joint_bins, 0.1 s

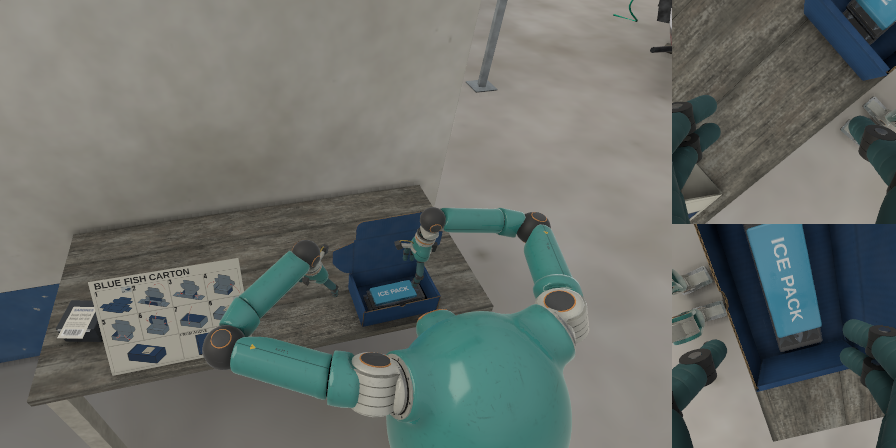R joints 84 50 -61 111 83 -91 93, 440 -89 178, 9 8 -99, 96 -28 7, 87, tips 0 -52 145, 12 51 147, -12 51 147. L joints 69 77 -48 120 85 -76 99, 460 220 207, 28 -21 -94, -76 -64 -8, 99, tips 0 59 146, 12 -57 146, -12 -57 147. Torso joints 472. Base. Camera -324 462 1236, 68 -26 -69, -34 -94 2

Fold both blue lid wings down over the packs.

124 144 134 139 129 135 141 176 128 128 128 128 128 128 128 128 128 128 127 131 127 121 134 143 200 128 128 128 128 128 128 128 128 128 128 128 128 128
